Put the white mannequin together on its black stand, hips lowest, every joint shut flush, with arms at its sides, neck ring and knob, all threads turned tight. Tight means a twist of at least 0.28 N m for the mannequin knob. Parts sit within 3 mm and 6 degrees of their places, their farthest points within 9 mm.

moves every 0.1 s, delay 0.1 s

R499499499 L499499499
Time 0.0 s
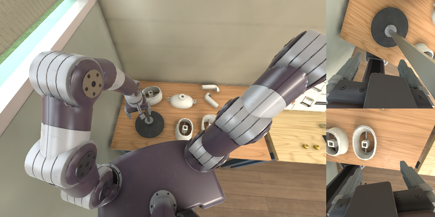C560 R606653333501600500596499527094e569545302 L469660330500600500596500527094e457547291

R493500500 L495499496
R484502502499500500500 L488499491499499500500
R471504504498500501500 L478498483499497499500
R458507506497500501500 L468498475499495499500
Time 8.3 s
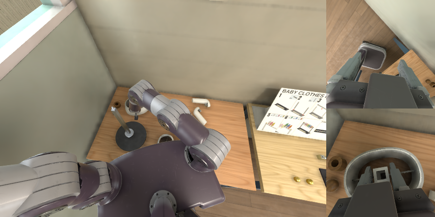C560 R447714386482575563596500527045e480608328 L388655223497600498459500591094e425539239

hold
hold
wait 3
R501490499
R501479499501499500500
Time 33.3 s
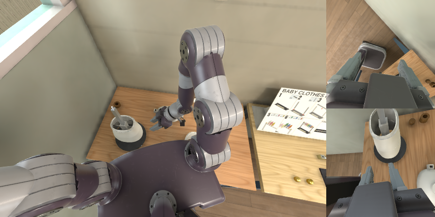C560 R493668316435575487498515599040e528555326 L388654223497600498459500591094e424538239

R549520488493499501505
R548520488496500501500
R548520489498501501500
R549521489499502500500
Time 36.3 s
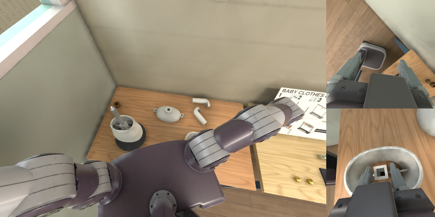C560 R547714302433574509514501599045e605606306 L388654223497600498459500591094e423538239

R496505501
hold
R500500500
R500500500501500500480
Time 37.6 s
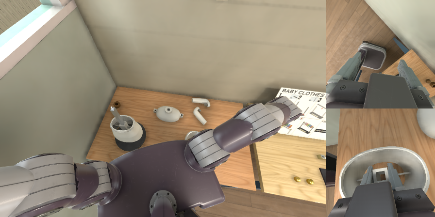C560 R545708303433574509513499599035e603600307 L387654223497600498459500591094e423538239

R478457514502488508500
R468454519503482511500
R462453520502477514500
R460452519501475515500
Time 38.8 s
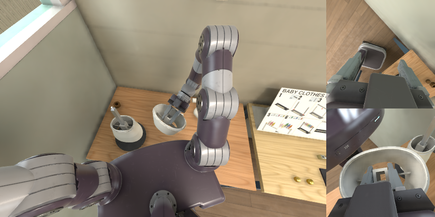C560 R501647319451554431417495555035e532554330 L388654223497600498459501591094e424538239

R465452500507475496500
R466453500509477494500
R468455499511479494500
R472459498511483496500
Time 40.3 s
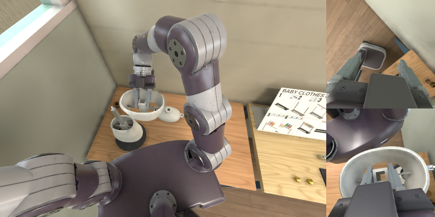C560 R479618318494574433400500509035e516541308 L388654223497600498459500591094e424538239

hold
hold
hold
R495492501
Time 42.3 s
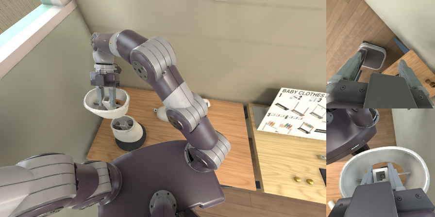C560 R442619320494574433400500508036e494557315 L388654223497600498459500591094e424538239

R501536500
R501540501
R501542501
R501543502
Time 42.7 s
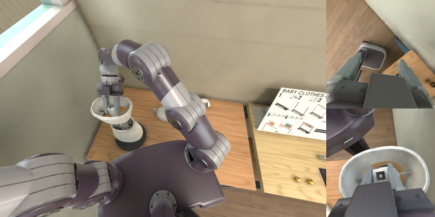C560 R442637320494575434400499508036e491562318 L388654223497600498459500591094e424538239

R501543502
R501540502
R501534502
R501524502
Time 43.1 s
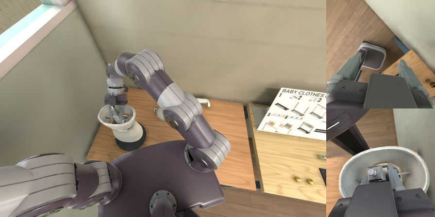C560 R442655320494574433400499508035e487571322 L388654223497600498459500591094e424538239

R501515502
R501509502
R501507502
hold
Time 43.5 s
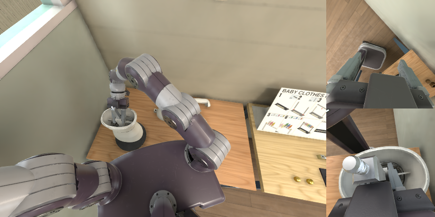C560 R442660320494574433400499508036e485574323 L388654223497600498459500591094e424538239

hold
hold
R501499501
hold
hold
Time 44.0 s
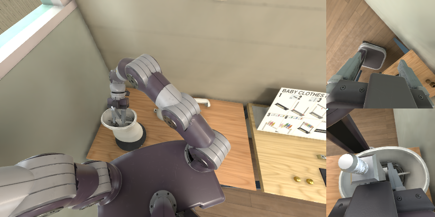C560 R442660320494574433400499508036e485574323 L388654223497600498459500591094e424538239

hold
R501500501500500500510
R501500501500500500508
R501500501
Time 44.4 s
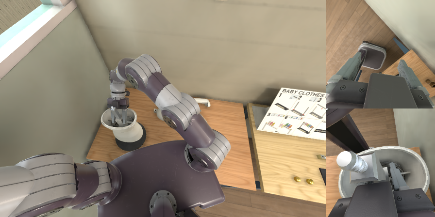C560 R442660320494574433400499508044e485574323 L388654223497600498459500591094e424538239

R501500500
hold
R502496502
R502491505
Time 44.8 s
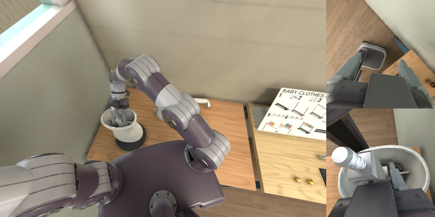C560 R442660321494574433400499508043e486574323 L388654223497600498459500591094e424538239

R502483510
R502476515
R503472520
R504472522500501500500
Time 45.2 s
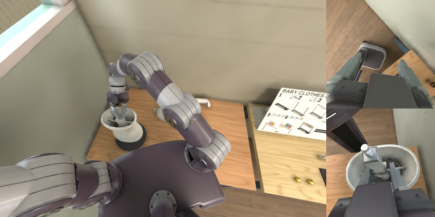C560 R443651327494575434400499508043e488572324 L388654223497600498459500591094e424538239

R509475527499507501500
R516478532499514502500
R525489530498523502500
R530500524496530503500
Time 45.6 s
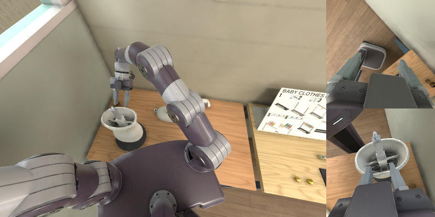C560 R449643340478573435404497529043e498567329 L388654223497600498459500591094e424538239

R533511520496533503500
R534520517497534503500
R534527515498534502500
R535531514499534500521
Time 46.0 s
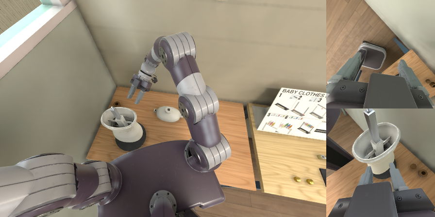C560 R465653349442568455436496577044e513562333 L388654223497600498459500591094e424538239

R536533514500534497500
R537533514500534495500
R538533513500533493500
R538533513500532490500
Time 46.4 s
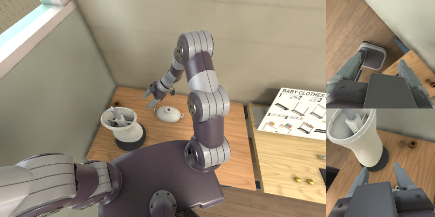C560 R479665354432571483476499597065e525562335 L388654223497600498459500591094e424538239

R540534512499532487500
R541534512498532486500
R542536511497531485500
R543538510497530484500
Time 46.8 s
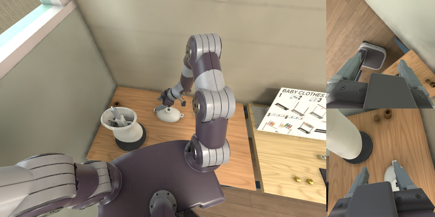C560 R499683360449585513529503595065e530566337 L388654223497600498459500591094e424538239

R540537510496529485500
R536535510495527486500
R528528509496522489500
R518520506498516493500
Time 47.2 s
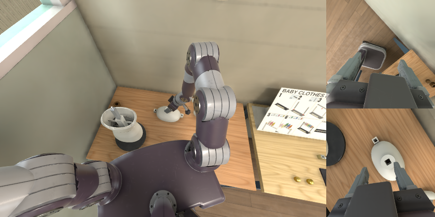C560 R514697363471593521562502578065e531574339 L388654223497600498459500591094e424538239

R509510504499509496500
hold
R500499502
hold
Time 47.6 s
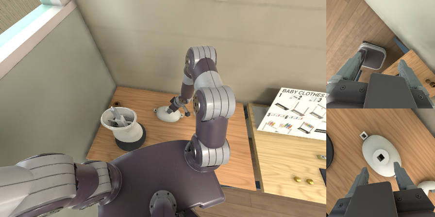C560 R515699364474594522566501575065e531576339 L388654223497600498459500591094e424538239

hold
hold
R499499501
hold
hold
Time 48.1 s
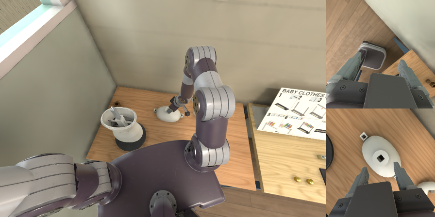C560 R515699364474594522566500575065e531576339 L388654223497600498459500591094e424538239

hold
R496505504501500500500
R493512507
R492518507501500500500
R492521508
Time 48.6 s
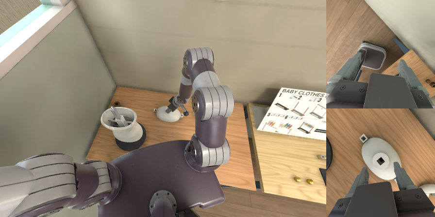C560 R512702366474594523566500575065e528581341 L388654223497600498459500591094e424538239

R493520507
R495517505
R496513504
R497510503
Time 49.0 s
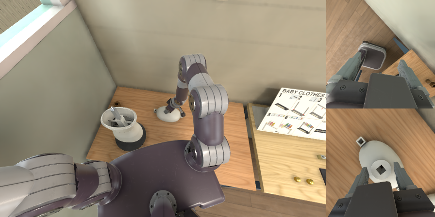C560 R509711369474594523566500575065e526589343 L388654223497600498459500591094e424538239

R499505501
R500501500
hold
R500499500500500500476
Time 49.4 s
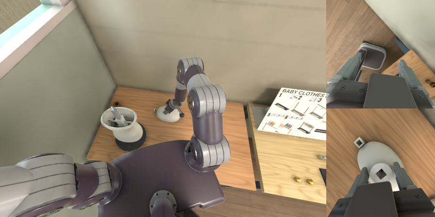C560 R509713370474594524566499575065e526591344 L388654223497600498459500591094e424538239

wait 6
R501499499
hold
R501499499
R501499499
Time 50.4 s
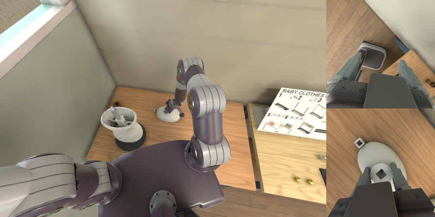C560 R509713369474594524566499575050e526591344 L388654223497600498459500591094e424538239

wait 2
R501491499
R501481499
R499470499501501500500
R496463498501501499500
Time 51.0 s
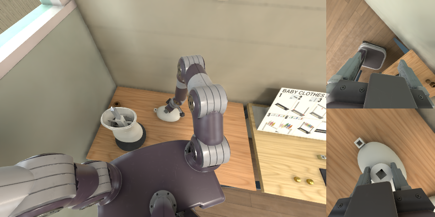C560 R509706369475594524567499574050e526584341 L388654223497600498459501591094e424538238

R490457496501501497500
R485454494501502495500
R482452493502502495500
R481451492503502497500
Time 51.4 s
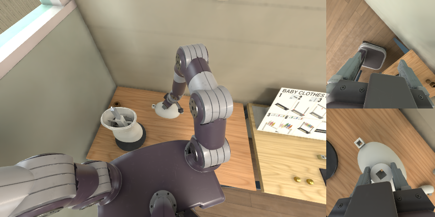C560 R503687367481595527569493572050e520566331 L388654223497600498459501591094e424538239

R480451491503502498500
R479452491502502498500
R478452491502501499500
R477453491502500500500
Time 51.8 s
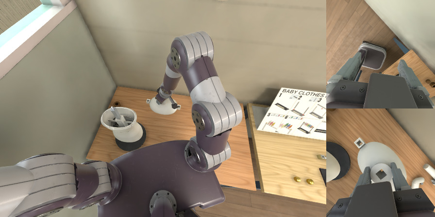C560 R495668364485594530570488570050e517550317 L388654223497600498459500591094e424538239

R477454490502501502500
R477456489501501504500
R476455488500501506500
R475455487500501507500
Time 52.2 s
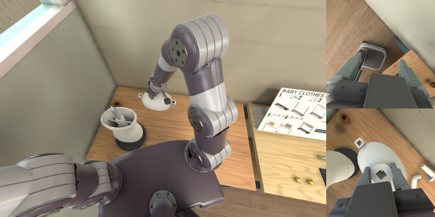C560 R484646359481593533572490568050e519538304 L388654223497600498459500591094e424538239

R472457483499498507500
R470460479497495506500
R469468475495491503500
R470478474495487500500
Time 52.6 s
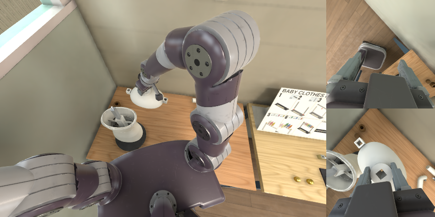C560 R471629350473592528568498573050e523534293 L388654223497600498459500591094e424538239

R477487479496488499500
R486493486497491498500
R494496493
R499498498
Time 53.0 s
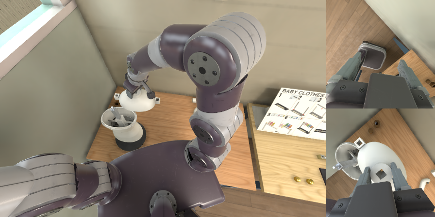C560 R464626344473594520558499581050e522534291 L388654223497600498459500591094e424538239

hold
hold
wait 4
R500491499
R497481497500499500500
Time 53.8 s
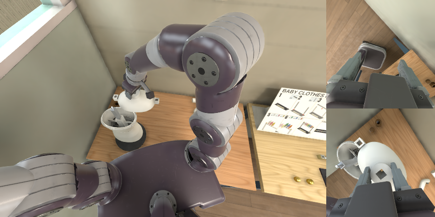C560 R464626343472594520558500582050e522533291 L388654223497600498459500591094e424538239

R493469494
R490461492500499500500
R486460488
R480466484500499500500
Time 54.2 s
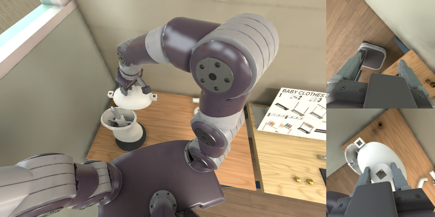C560 R460612340473594520557499582050e525532286 L388654223497600498459500591094e424538239

R474480479
R469494475500499500500
R470502476
R475506480500499500500
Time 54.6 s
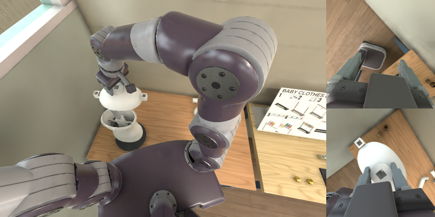C560 R448605331473594520556498583050e520533285 L388654223497600498459500591094e424538239

R484510486
R492512492
R498514497
R500516499
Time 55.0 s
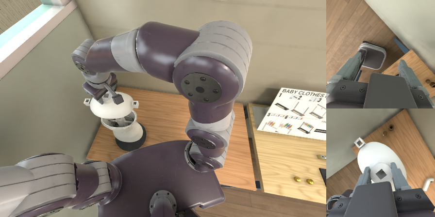C560 R442611326473594520555498583050e516534286 L388654223497600498459500591094e424538239

R501517500
R501518500
R502526500
R504538500
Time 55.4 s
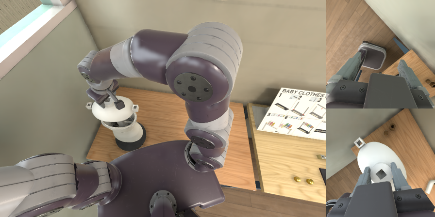C560 R441620326472594520556499583050e514535287 L388654223497600498459500591094e424538239

R504539501
R505535501
R505526500
R505517500
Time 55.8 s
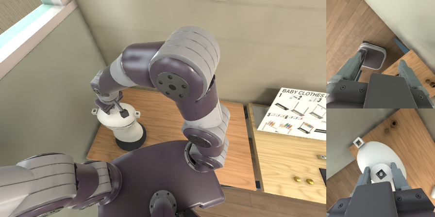C560 R441634326472594520556499583050e507538290 L388654223497600498459500591094e425538239

R505511500
R505508500
R505505500
hold
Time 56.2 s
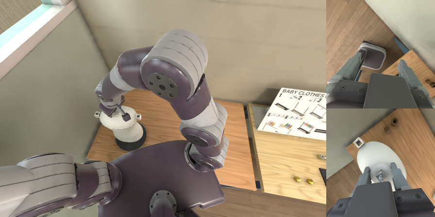C560 R441639326472594520556499583050e505540291 L388654223497600498459500591094e425538239

hold
R504500500
R504501500500500499513
hold
hold
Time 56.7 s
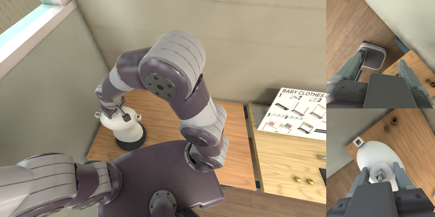C560 R441639326473594520556499583063e504540291 L388654223497600498459500591094e424538239

hold
hold
R500500500
R501499500
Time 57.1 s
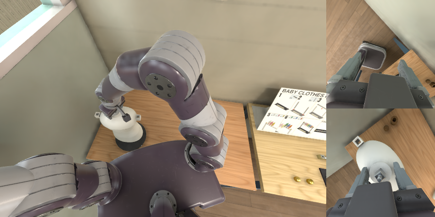C560 R441639326473594520556498583063e504540291 L388654223497600498459500591094e424538239

R503494500
R504488498
R507479496
R510470494
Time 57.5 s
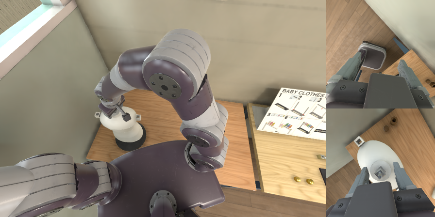C560 R443634325473594520556498583063e508538289 L388654223497600498459500591094e424538239

R514467493
R520470494499500499500
R534482496498500497500
R547495498497500495500
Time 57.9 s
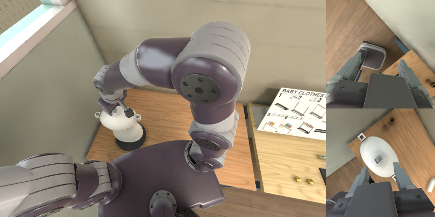C560 R452623322474595519555498583063e520533284 L388654223497600498459500591094e424538239

R553508502495502492500
R554517505493504489500
R552525509492505487500
R549529512491507486500
